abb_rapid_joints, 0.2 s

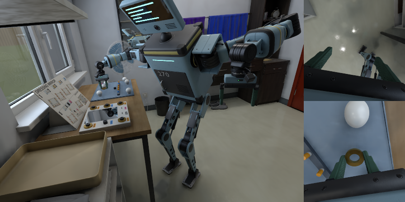R joints 122 114 -102 100 -93 80 -60, 246 -675 60, -1 -2 -100, 71 -70 0, 43. L joints 82 124 -55 141 -76 76 -134, 237 460 171, -1 1 -100, 41 -91 -1, 110. Torso joints 362. Base. Camera 927 646 474, -64 -66 -39, -69 72 -9
T_ROB_R: MoveAbsJ [121.7,114.2,-101.8,99.6,-93.4,80.1,-59.5], vmax, fine, tool0;
T_ROB_R: g_MoveTo 43.5;
T_ROB_L: MoveAbsJ [82.3,124.5,-55.4,141.2,-75.6,76.1,-134.4], vmax, fine, tool0;
T_ROB_L: g_MoveTo 110.0;
Set_torso [361.9];
Set_base [0.0,0.0,0.0];

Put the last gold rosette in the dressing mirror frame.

T_ROB_R: MoveAbsJ [120.6,112.5,-97.1,106.3,-92.9,84.1,-52.3], vmax, fine, tool0;
T_ROB_R: g_MoveTo 37.6;
T_ROB_L: MoveAbsJ [82.4,124.5,-55.3,141.2,-75.6,76.2,-134.4], vmax, fine, tool0;
Set_base [-0.1,0.0,0.0];
